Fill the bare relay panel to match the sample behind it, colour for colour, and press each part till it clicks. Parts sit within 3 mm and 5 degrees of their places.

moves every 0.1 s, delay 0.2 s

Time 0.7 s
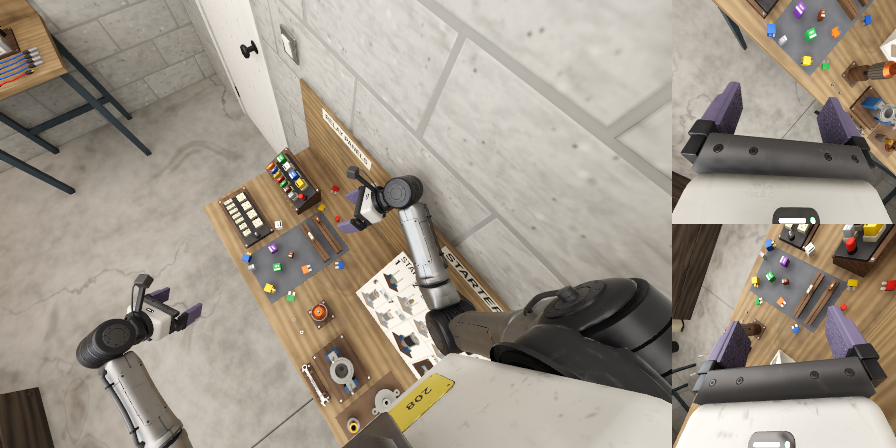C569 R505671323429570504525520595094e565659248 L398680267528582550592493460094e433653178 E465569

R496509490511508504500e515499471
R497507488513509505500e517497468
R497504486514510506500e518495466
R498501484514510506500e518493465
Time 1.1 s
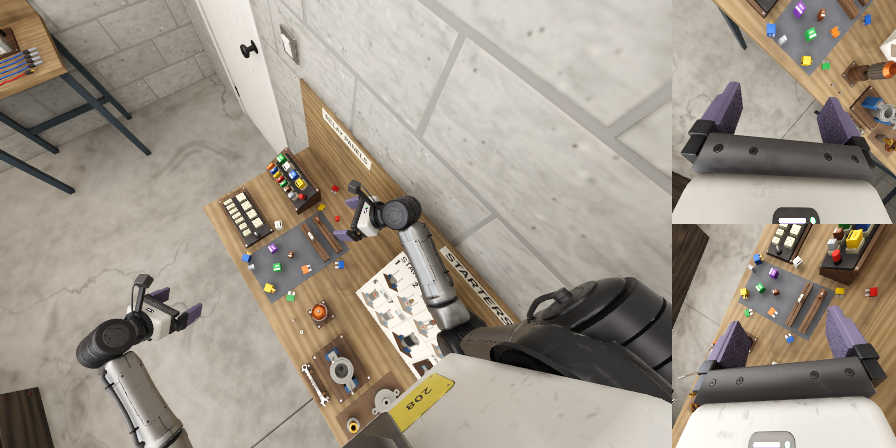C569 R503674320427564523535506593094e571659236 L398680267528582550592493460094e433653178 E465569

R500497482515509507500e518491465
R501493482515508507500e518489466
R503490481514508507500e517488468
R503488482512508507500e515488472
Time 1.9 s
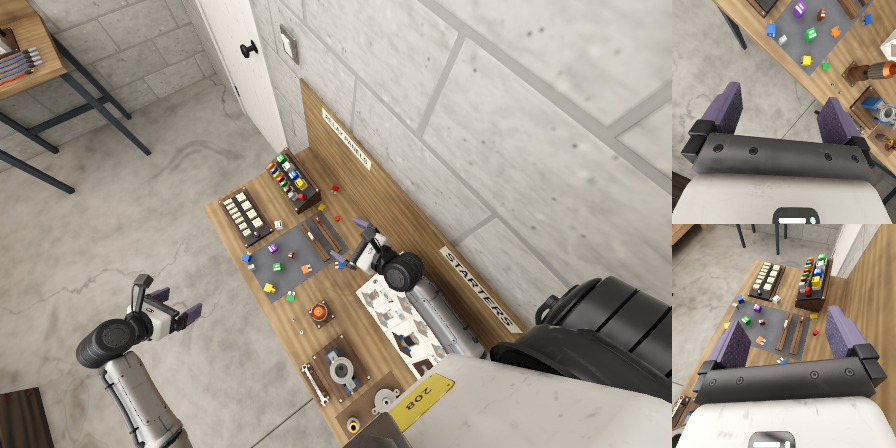C569 R504668305428535560558481580094e584650210 L398680267528582550592493460094e433653178 E465569

R501496496
R500498499500500501500
hold
hold
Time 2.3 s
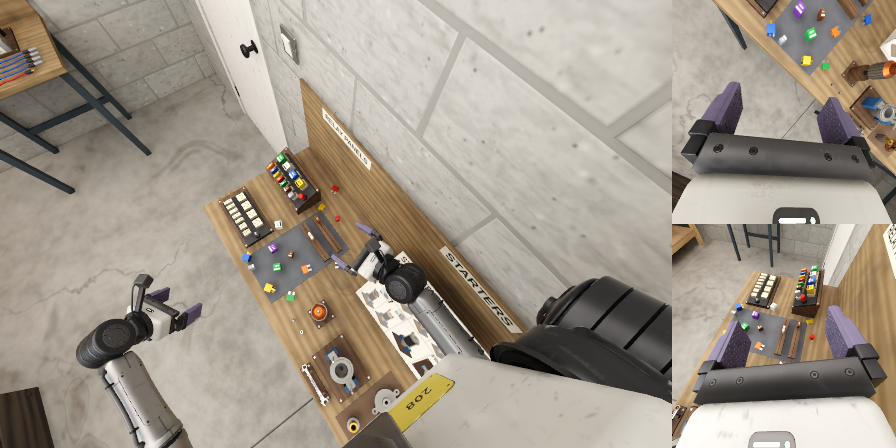C569 R505666303429530564560479577094e585648207 L398680267528582550592493460094e433653178 E465569

hold
hold
R501498498502501501500
R502495494504502502500
R504491489505504504500e508492489
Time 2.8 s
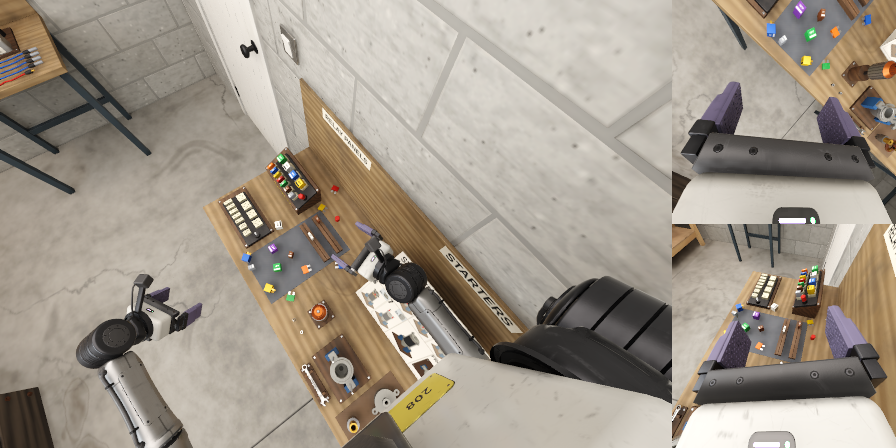C569 R505666303429529564561479577094e586648207 L398680267528582550592493460094e433653178 E465569

R506485485507505505500e511489485
R508480481510506507500
R510475476512507509500
R512470472513508510500
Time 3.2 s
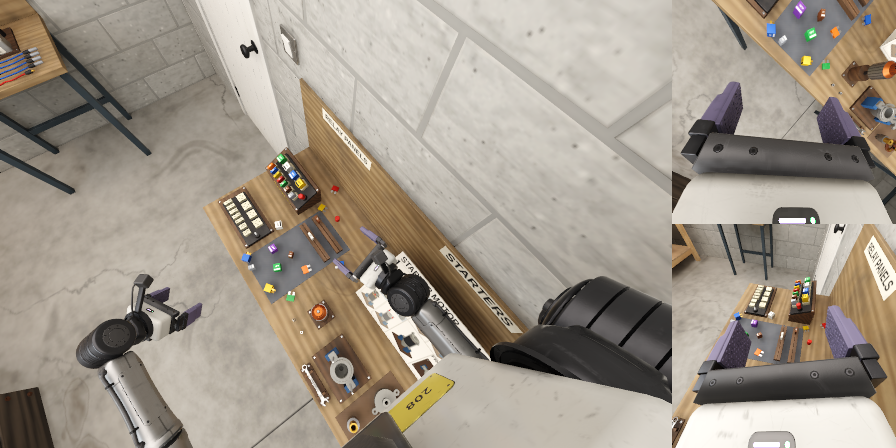C569 R507660296432516572568476570094e590644200 L398680267528582550592493460094e433653178 E465569

R515466470513508511500e516476475
R516463469513508512500e516475476
R517461469514508513500e515474478
R518462470513508512500e513474480
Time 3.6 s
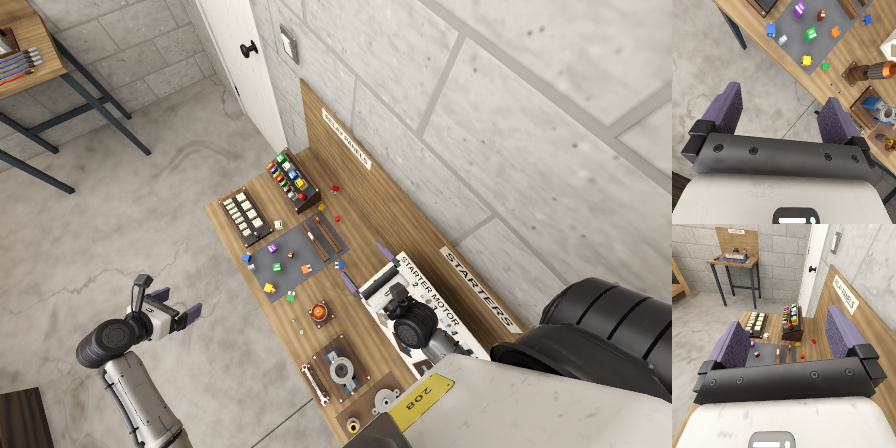C569 R513648285439495579578475558094e595636192 L398680267528582550592493460094e433653178 E465569

R517465472511507511500e511476482
R516470475510505510500e509479485
R513475481508504508500e507484489
R509482487505503506500
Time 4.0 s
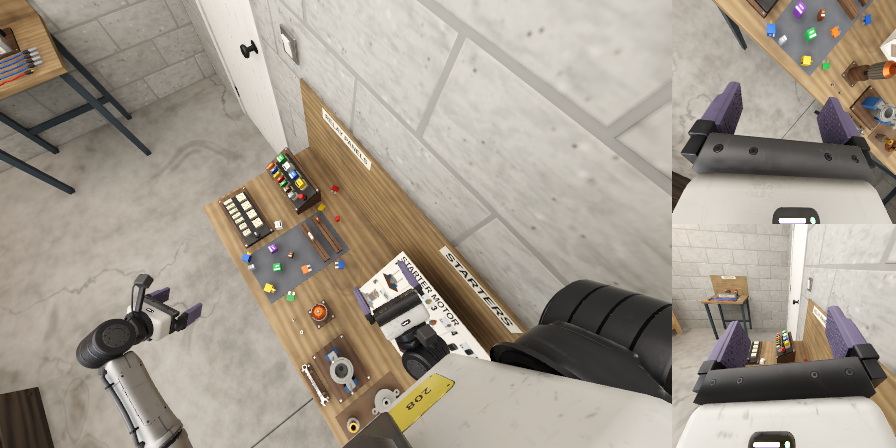C569 R520633273451472583587480545094e600625182 L398680267528582550592493460094e433653178 E465569

R505491493503502504500
hold
R500500500
hold
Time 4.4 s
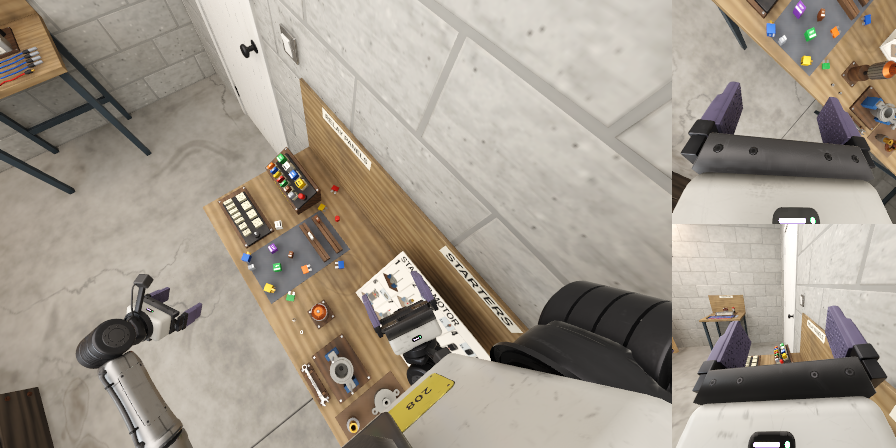C569 R523626268457462582590484540094e602620179 L398680267528582550592493460094e433653178 E465569

hold
L501500493502508507460
L502500485505516514460
L502501476507524520460
L503501473507529524500
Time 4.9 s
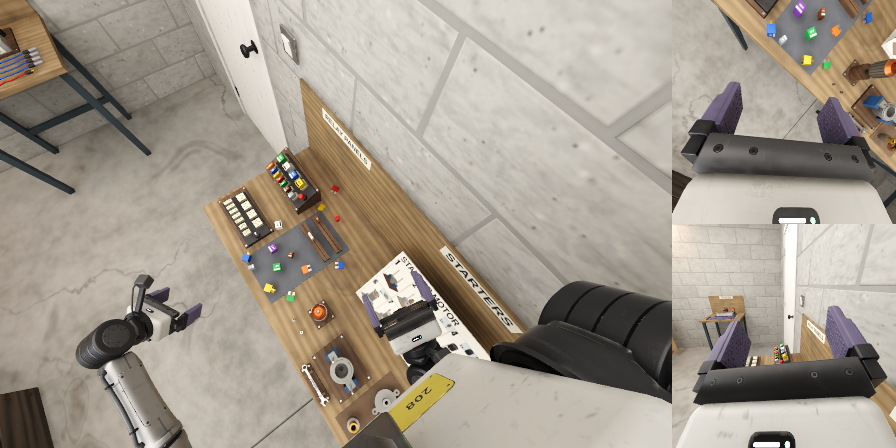C569 R523626268457462582590483540094e602620179 L399680265526583550588500453094e432653173 E465569

L503501470507532527500
L503501469507534529464
L503501468505535530500
L502501468503535531500
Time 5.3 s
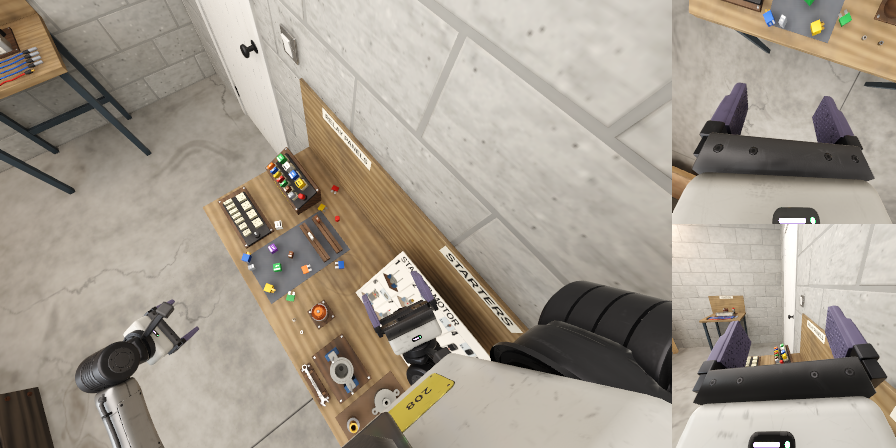C569 R523626268457462582590483540094e602620179 L400680253516585550554534423073e428648155 E465569

L502501468501535532500
L502501468499535532500
L502501468496534532500
L502501468494534532500
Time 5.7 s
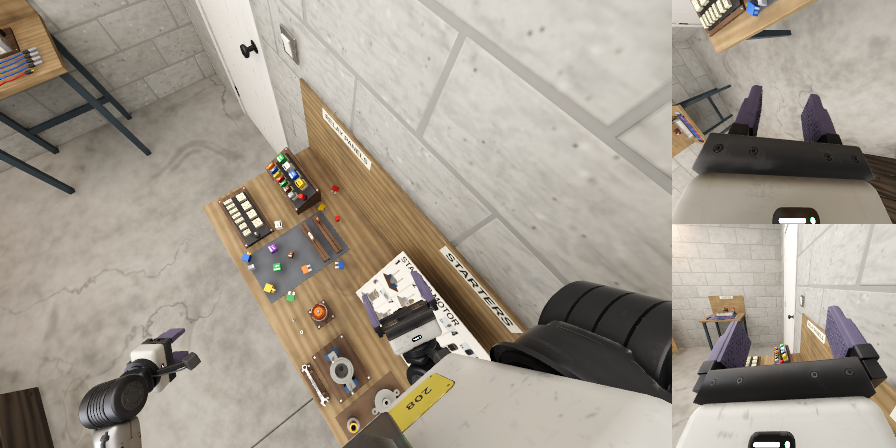C569 R523626268457462582590483540094e602620179 L401681239501588548489548413050e423638136 E465569

L502501469491534531500
L502500469488534530500
L502500468485533529500
L502501468483533528500
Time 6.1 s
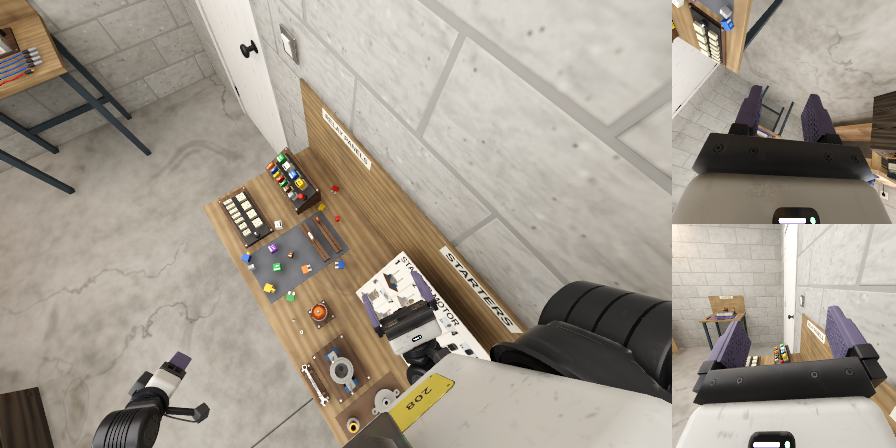C569 R523626268457462582590483540094e602620179 L401681225482588543430520431050e416624124 E465569

L502501468480533527500
L502500468478533525500
L502500467475534522500
L502500467474534520500
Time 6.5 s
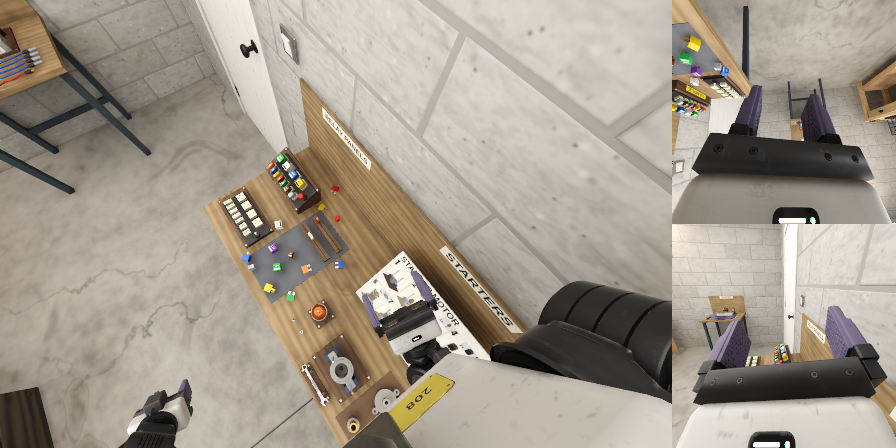C569 R523626268457462582590483540094e602620179 L402681212465587533407472475050e409611120 E465569

L503500467473534518500
L504501467472533516500
L503501466471534515500
L503500467470534513500
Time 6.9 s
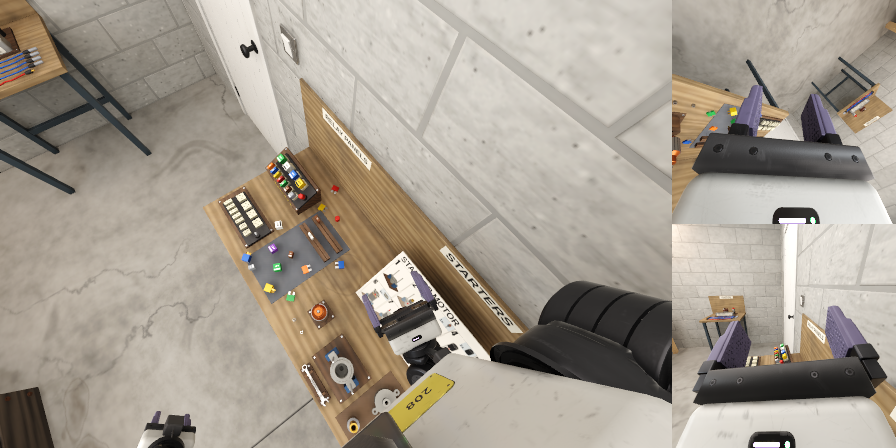C569 R523626268457462582590483540094e602620179 L403681197452585521423448537050e402601120 E465569

L503500467470533511500
L504500469471532509500
L503500471473529508500
L503500475476526506500
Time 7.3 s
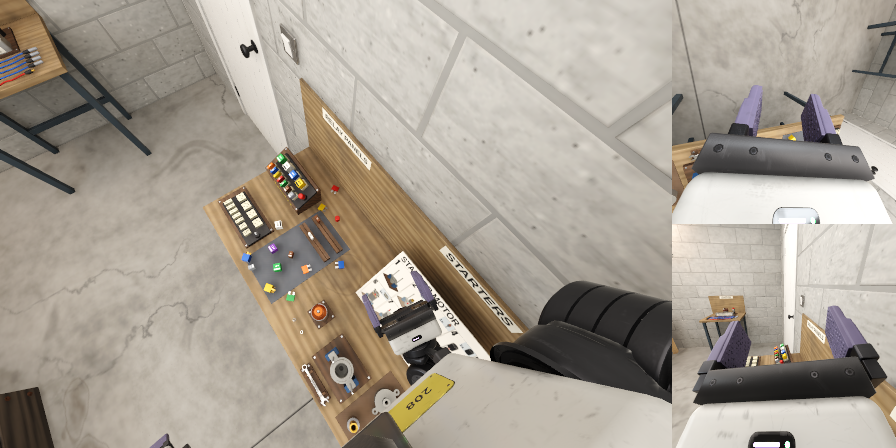C569 R523626268457462582590483540094e602620179 L405681183444582510464465587050e398595120 E465569

L503500479480521505500
L502500483485516504500
L501500491491509502500
L500500497
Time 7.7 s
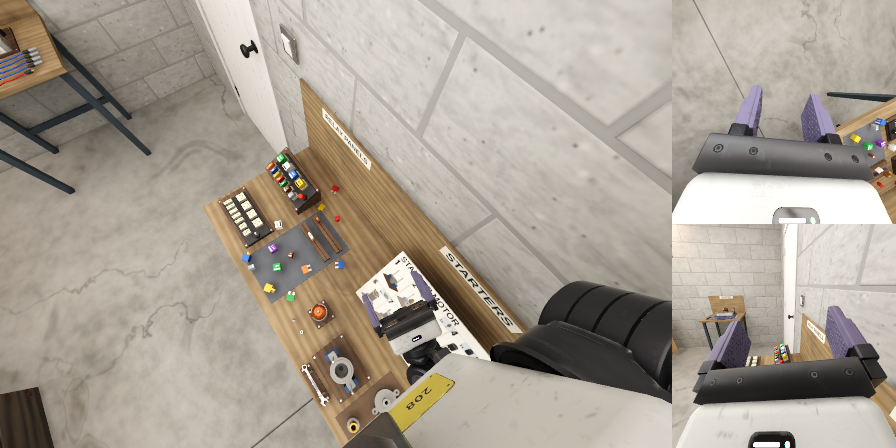C569 R523626268457462582590484540094e602620179 L406681174440580505498492600050e397592120 E465569

hold
hold
B501500498
B503500492
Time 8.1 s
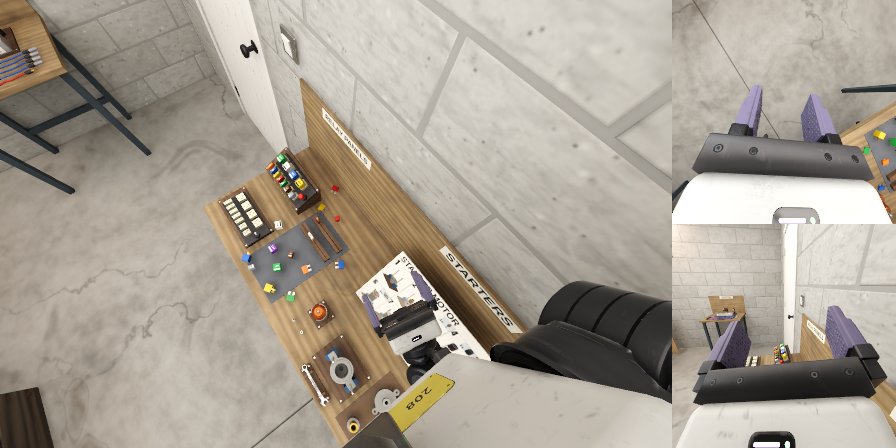C569 R523626268457462582590484540094e602620179 L406681171438579503506500600050e397591120 E465569

B507500483
B511500473
B514500464
B518501455
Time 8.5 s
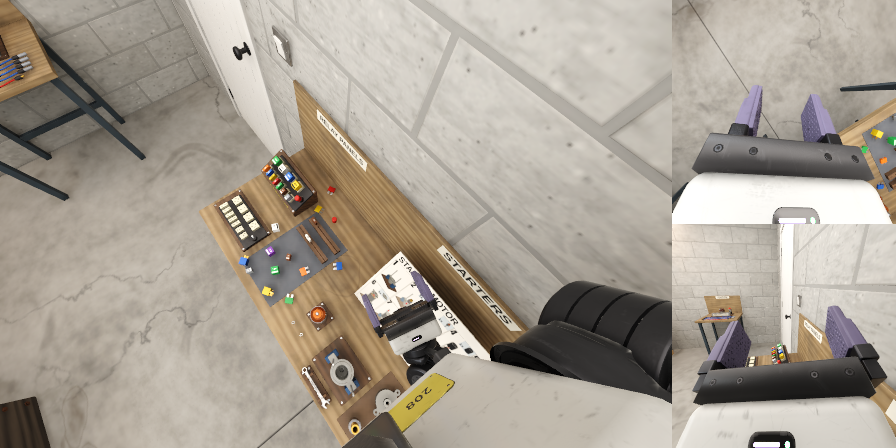C568 R525627268458462583591483539094e602620178 L406682173438579504507500600050e396592123 E465569

B521502447
B524503441
B527504435
B530506429
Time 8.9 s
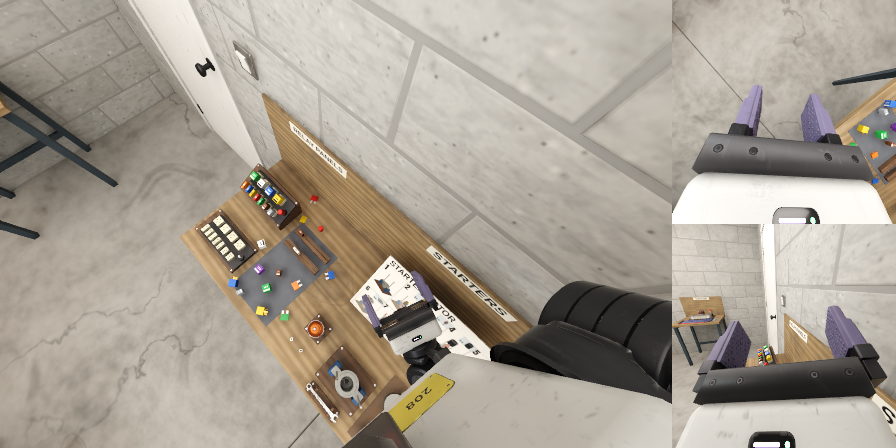C569 R526630270460462584592483536094e601624178 L405685178439579506510500600050e393595128 E465569

B532508424
L499500500 B533510421
B534513419
B534515417
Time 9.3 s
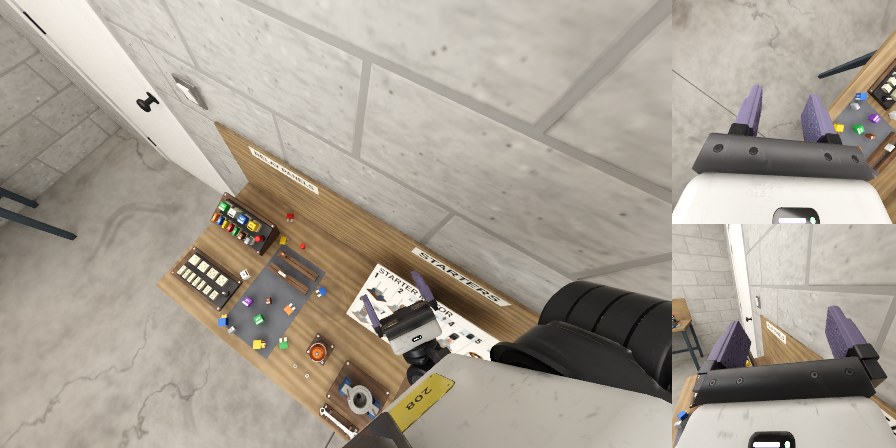C569 R527632269461462584592483535094e602625176 L405687179439579506511500599050e393597128 E465569

B533517417
B531519418
B528520421
B526521424
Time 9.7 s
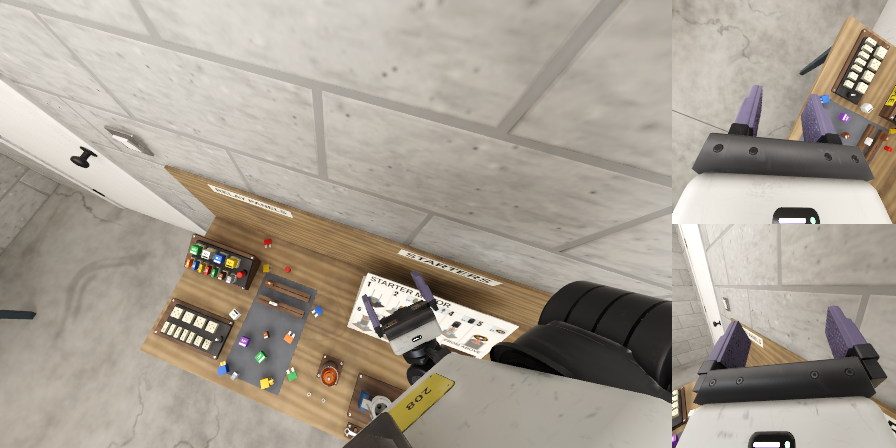C570 R524629266459462583591483538094e604622177 L404684172438579505508500600050e399594117 E465569

B523521427
B520520432
B517519439
B514517446
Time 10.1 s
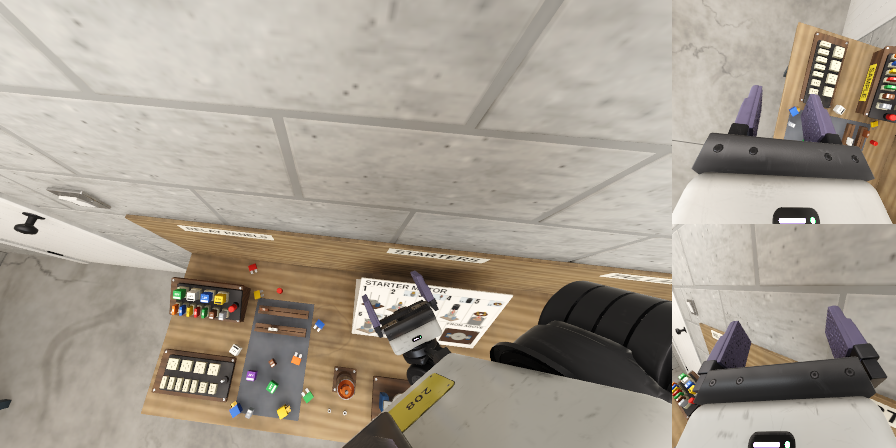C569 R527627268458462582591484539094e607621180 L408682172438579504507500600050e402593118 E465569

B512515453
B509513461
B506510470
B504507479
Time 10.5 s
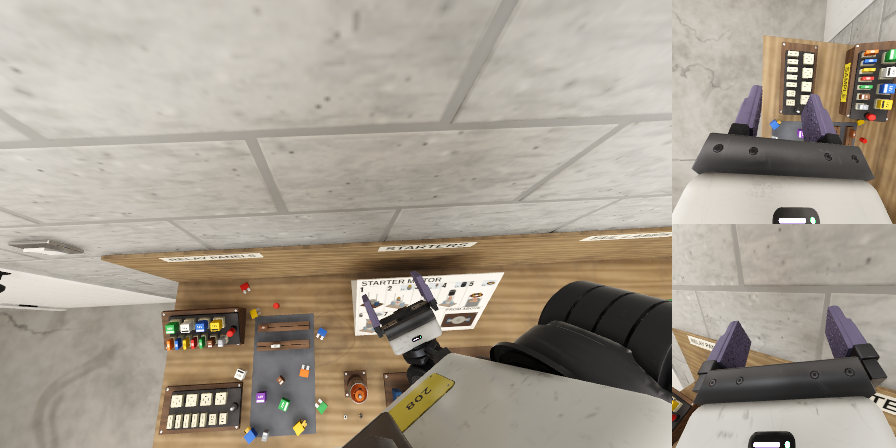C569 R527628266459462583591483538094e605622176 L408683172438579504507500600050e398593121 E465569

B502504488
hold
hold
hold
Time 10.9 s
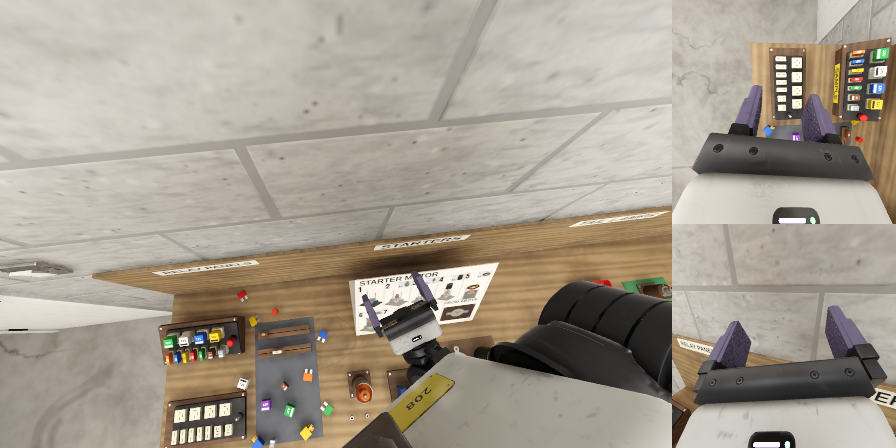C569 R526626269456462582590484541094e606620181 L409681171438579503504500600050e401592120 E465569

hold
hold
R500501500 L500501500
R500506500e500506500 L500506500e500506500
R500514500e500514500 L500514500e500514500
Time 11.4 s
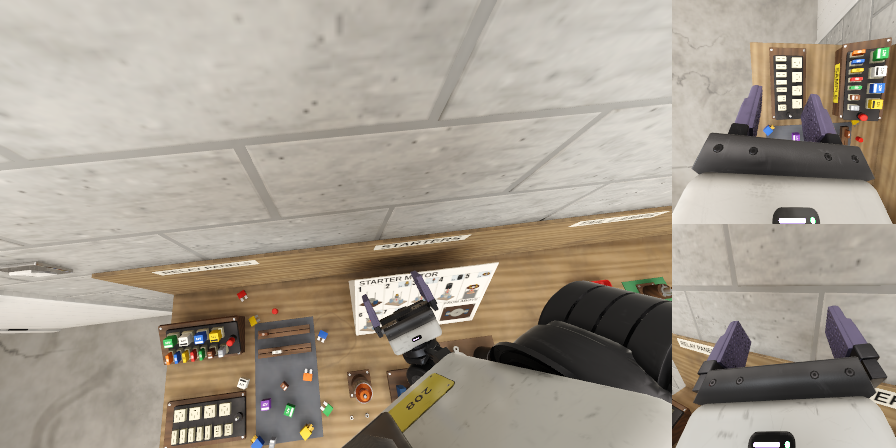C569 R526626269456462581590484541094e606620181 L410681171438579503504500600050e401591120 E465569

R500521500e500520500 L500521500e500521500
R500526500e500523502 L500526500e502525499
R500525500e500523502 L500525500e502525499
R500522500e500521500 L500522500e500522500
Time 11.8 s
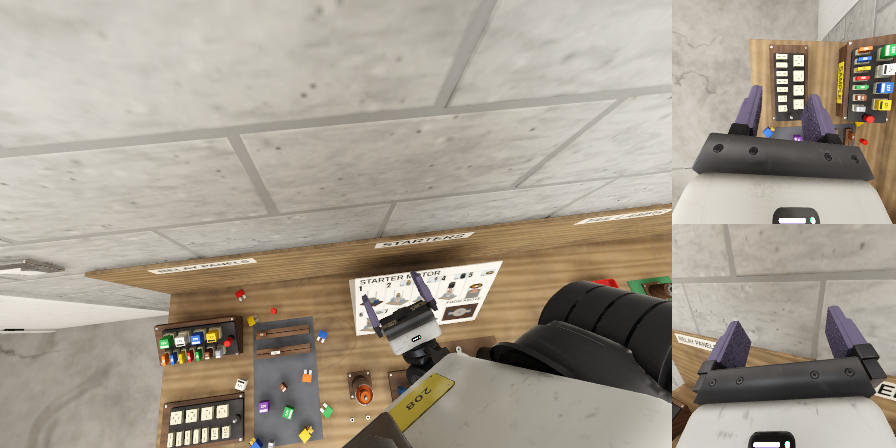C569 R523631265456462582590484541094e603624177 L407686167438579503504500600050e399596116 E465569

R500519500e500520500 L500519500e499520500
R500521500e500521500 L500520500e500520500
R500521500e500521500 L500521500e500521500
R500520500e500521500 L500521500e500521500
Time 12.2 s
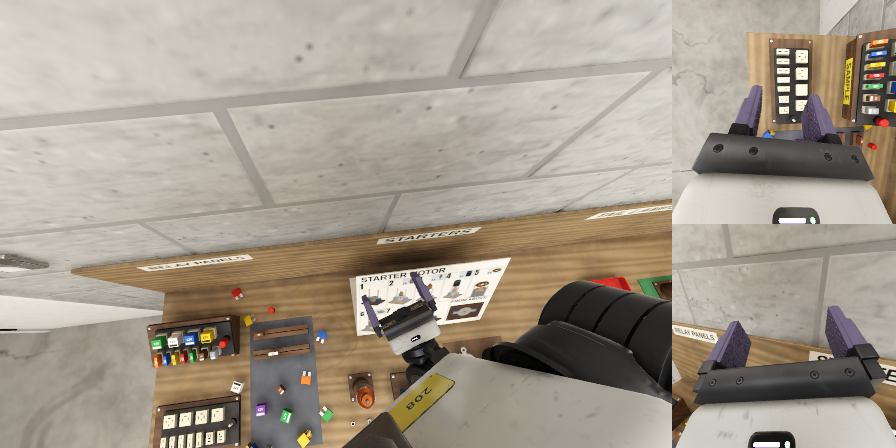C569 R524631265456462581590484541094e605624178 L408686168438579503504500600050e401596116 E465569

R500520500e500521500 L500520500e500521500
R500519500e500520499 L500519500e499519500
R500515500e500518498 L500514500e497515501
R500507500e500511498 L500507500e497508501
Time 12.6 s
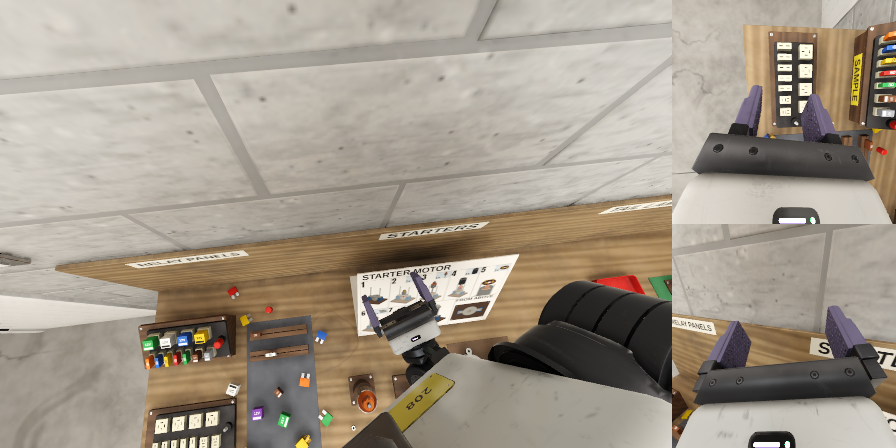C569 R523630271456462582590484541094e603622184 L407685174438579503504500600050e399594122 E465569

hold
R500500500
L500501500
hold
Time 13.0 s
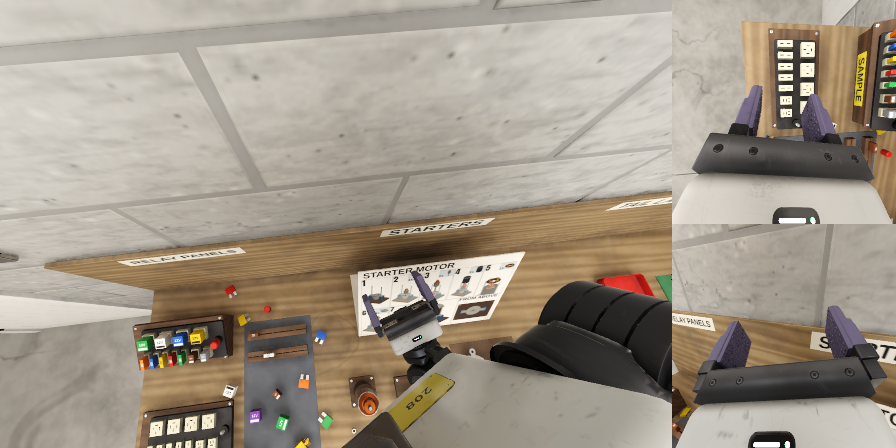C569 R528626269456462581590484541094e608620181 L412681170438579502504500600050e403591119 E465569

hold
E510500
E532500
E561500
E592500
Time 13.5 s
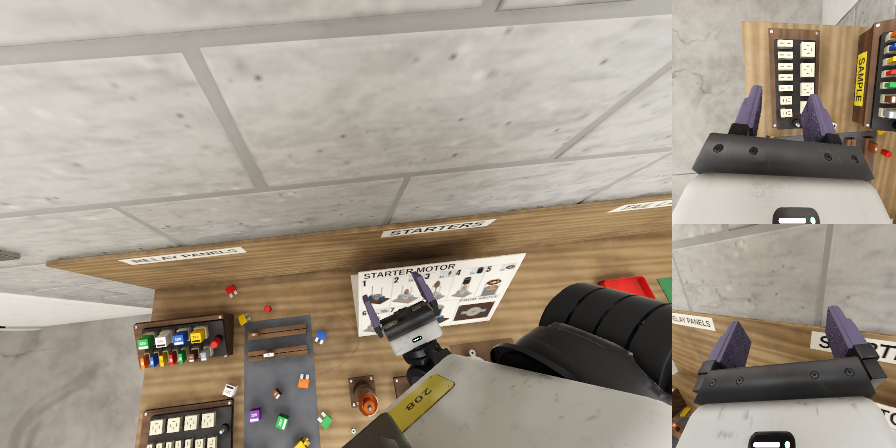C569 R528626269456462582590484540094e608620180 L411681171438579503505500600050e402592120 E467569

E620500
E643500
E657500
E663500
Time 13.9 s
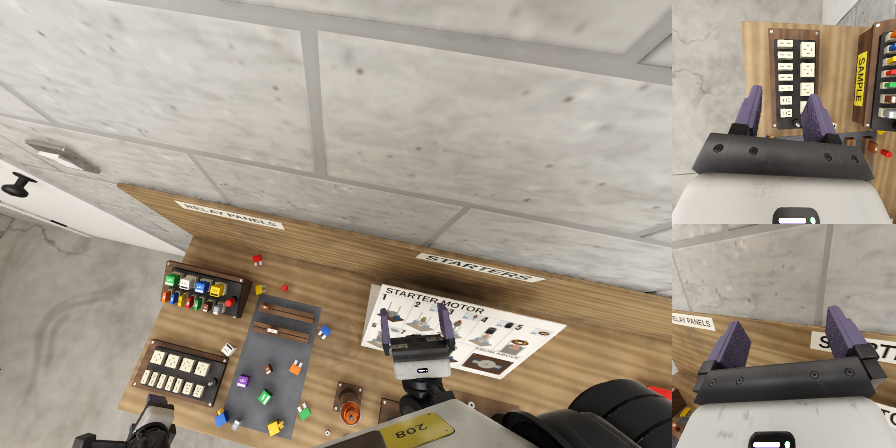C568 R536626257485462591598484509094e583620147 L394681203443579523537500593050e369591157 E493569

E661500
E650500
E632500
E606500
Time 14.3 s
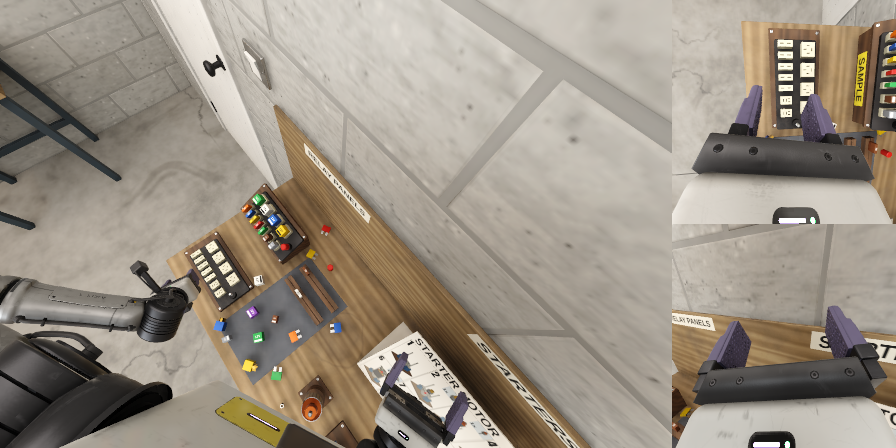C569 R542626231547462580581483444094e508620116 L398681279470579554588500548050e350592260 E528569

E575500
E543500
hold
hold
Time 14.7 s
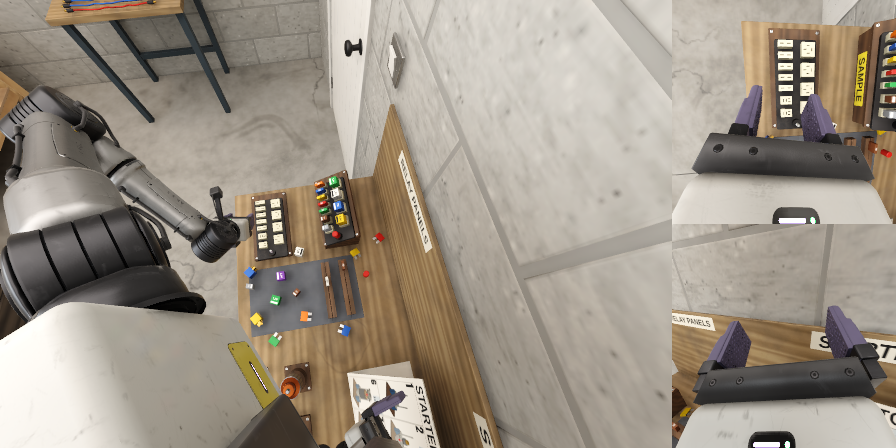C569 R529629211580462547544484412094e444623128 L426684324500579562600500500050e375594330 E555569

hold
hold
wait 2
L504495490500501500500
L509491478500503500500
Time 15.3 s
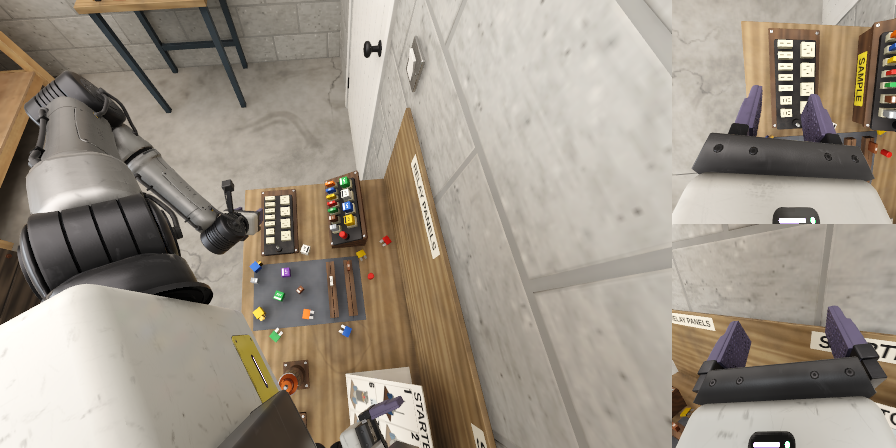C569 R527629209583462542538484409094e437623132 L433684328504579562600500493050e382594338 E556569

L514495464501506500500
L518501453501508500489
L521509445501509499500
L523515442501509499500
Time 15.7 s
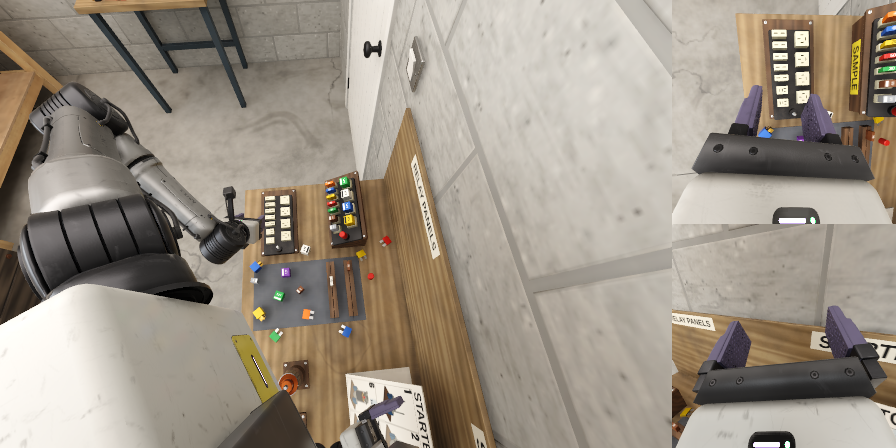C568 R533627211582462542539484409094e443621132 L441680317508578562599500488050e384603331 E556569

L522523444501508500500
L521530448501508500500
L517537456501507500500
L513542465501506500500
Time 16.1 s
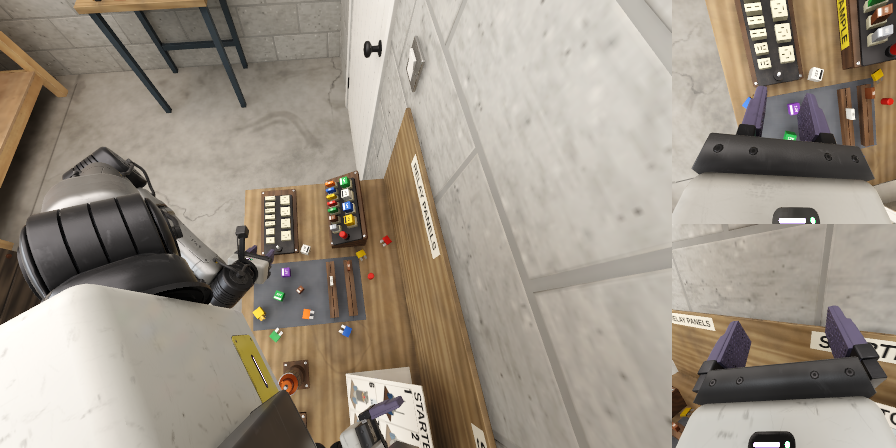C569 R527629209583462542538484409094e437623132 L446689293516577561597500474039e381628312 E556569

L509542477
L505538487499502499500
L502530495
L500523499
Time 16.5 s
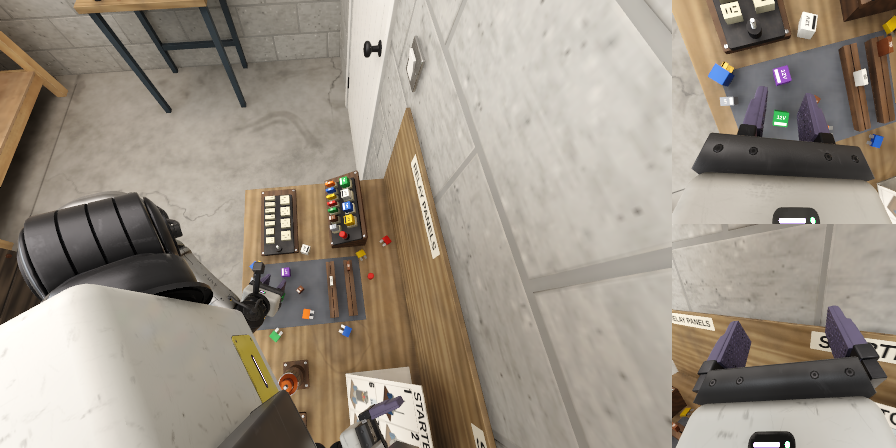C569 R527629209583462542538483409094e437623132 L452707280521576561595500468039e386640300 E556569

L499513500
L499505500
L499501500
hold
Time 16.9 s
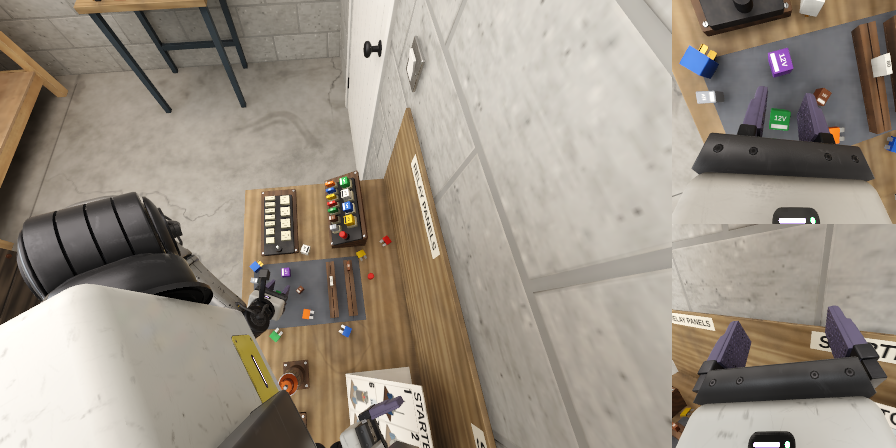C569 R527629209583462542538483409094e437623132 L452715279522577561594499467039e387641299 E556569

hold
L500507499
L500513499500499501500
L501514499
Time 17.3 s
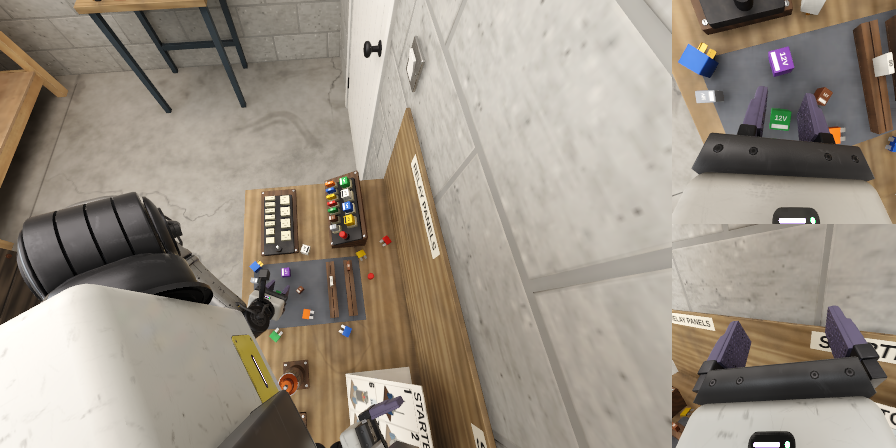C569 R527629209583462542538484409094e437623132 L452716279522577560594500467039e388642298 E556569

L501512500
L500509501
L500506501
L500503500
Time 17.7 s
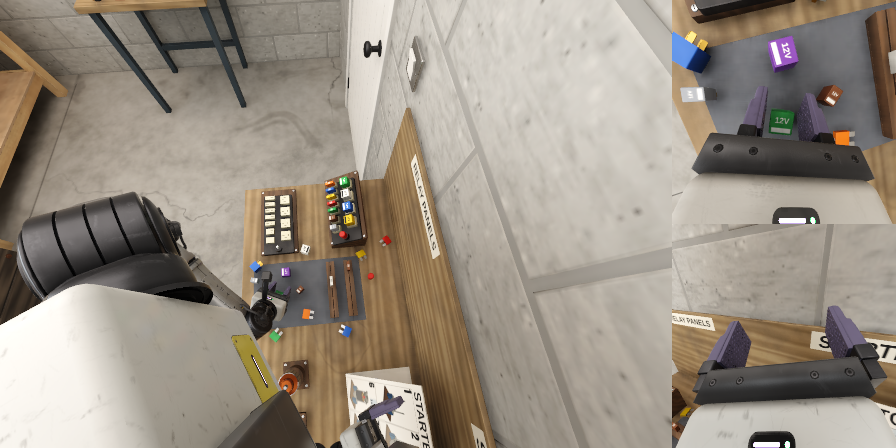C569 R527629209583462542538484409094e437623132 L452721279520577561595500468039e389643297 E556569

hold
hold
L500500500500500500480
hold
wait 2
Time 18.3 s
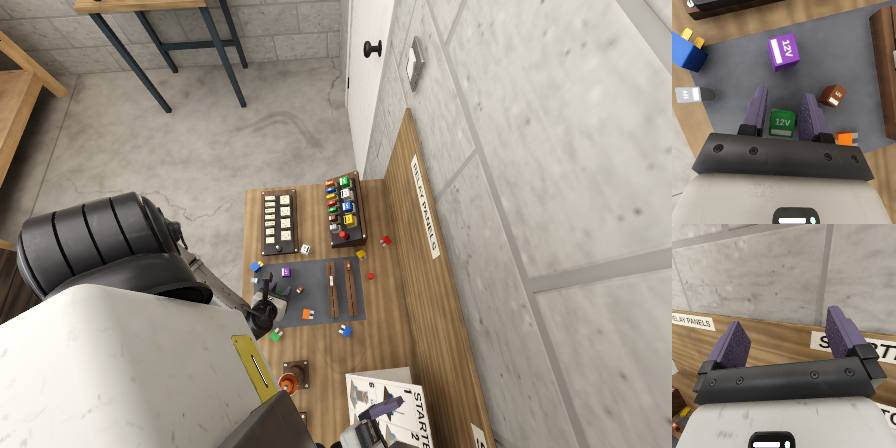C569 R527629209583462542538484409094e437623132 L452722279521577561595500468039e390644296 E556569

hold
hold
hold
hold
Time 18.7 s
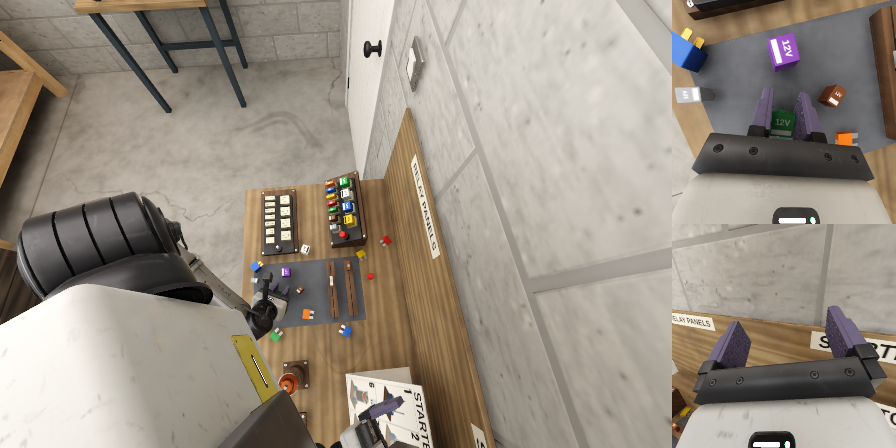C569 R527629209583462542538484409094e437623132 L452722279521577561595500468026e390644296 E556569

hold
L500500500500500500504
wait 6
L500488500
L500476503500501500500
L500471514500506501500e494484525
L501470528501511501500
L502474542500516501500
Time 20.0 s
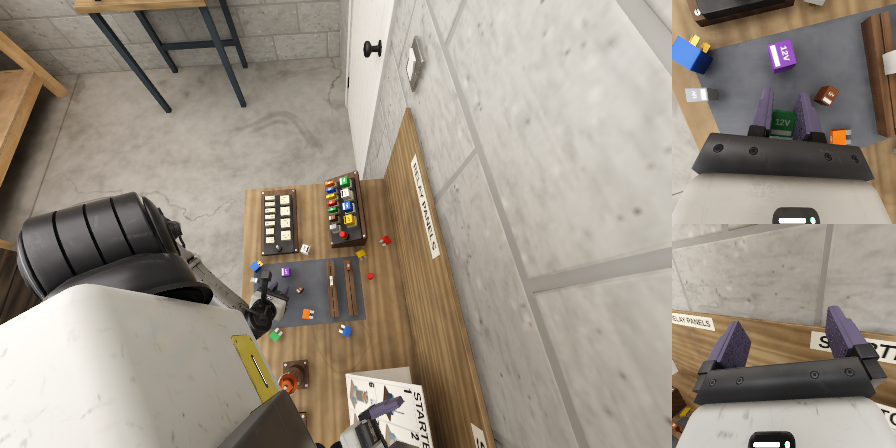C569 R527629209583462542538483409094e437623132 L452716280521577560594500466026e388640301 E556569

L502481550500519501500
L503487554500521501500
L504491554499522500500
L503493553498523499500
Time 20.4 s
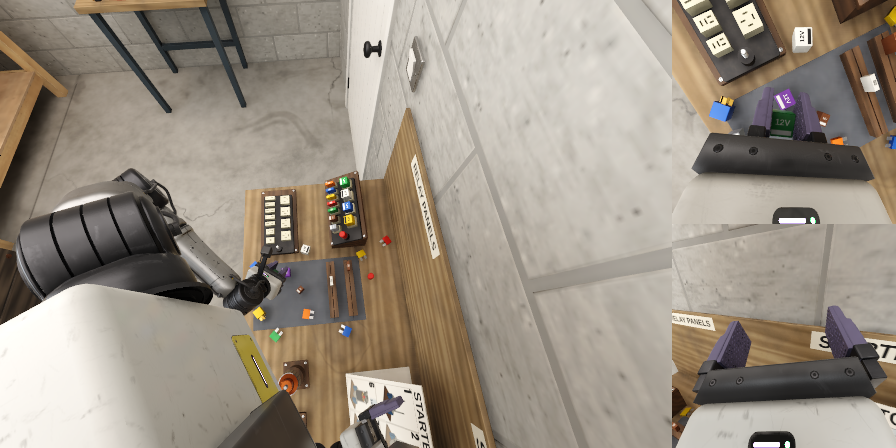C569 R527629209583462542538484409094e437623132 L453706298534577553583502444026e386624322 E556569

L502495553499523499500
L502497553499523499500
L502499553498522499500
L502501553499522499500
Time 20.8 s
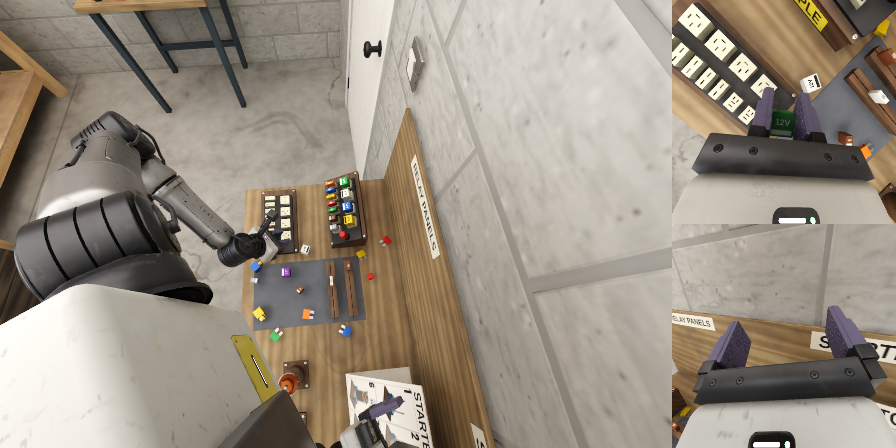C569 R527629209583462542538483409094e437623132 L454704318549578540563501422026e387609335 E556569

L502503550499521499500
L501503537500516500500
L499503525500511501500
L500504518500508500500
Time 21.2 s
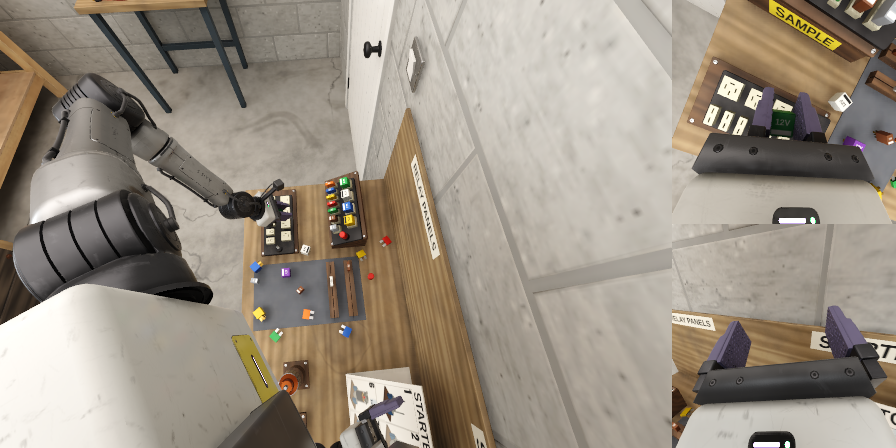C568 R533627210582462543539484409094e443621132 L459702344560577520533499405026e392595342 E556569

L500504518500507499500
L500504517501507500500
L500506516501507500500
L501507516501506500500
